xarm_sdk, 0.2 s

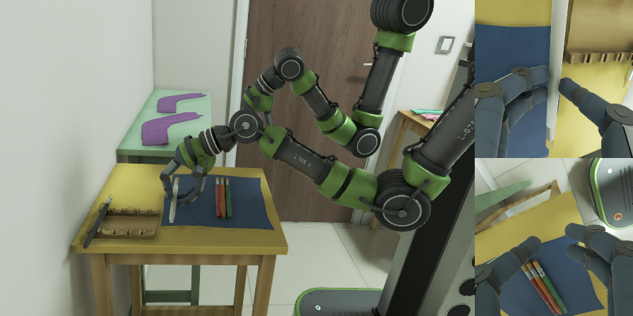R 446 -185 109, 0 0 -100, -96 30 0, 23, tips 0 -21 145, 12 19 146, -12 19 146. L 650 62 48, 39 0 -92, 92 1 39, 7, tips 0 12 145, 12 -12 146, -12 -11 147. Base. Camera 580 753 465, -9 -91 -41, -100 6 8
right.set_servo_cartesian([445.7, -185.4, 109.0, -179.9, 0.2, -107.2])
right.set_gripper_position(158)
right.move_thumb(0.0, -21.1, 145.4)
right.move_index(11.5, 19.4, 146.3)
right.move_middle(-11.5, 19.4, 146.3)
left.set_servo_cartesian([650.2, 61.8, 47.7, 157.2, 0.0, 90.4])
left.set_gripper_position(47)
left.move_thumb(0.0, 12.5, 145.4)
left.move_index(11.5, -12.0, 146.3)
left.move_middle(-11.5, -11.2, 147.1)
base.move(0.0, 0.0, 0.0)

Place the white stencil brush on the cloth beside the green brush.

right.set_servo_cartesian([445.4, -185.3, 109.1, -179.8, 0.3, -107.2])
right.set_gripper_position(161)
right.move_thumb(0.0, -21.4, 145.5)
right.move_index(11.5, 19.7, 146.4)
right.move_middle(-11.5, 19.7, 146.4)
left.set_servo_cartesian([590.0, 32.4, 46.6, 156.3, 0.0, 89.9])
left.set_gripper_position(0)
left.move_thumb(0.0, 4.6, 142.3)
left.move_index(11.5, -6.5, 144.4)
left.move_middle(-11.5, -4.2, 144.6)
base.move(0.1, 0.1, 0.0)
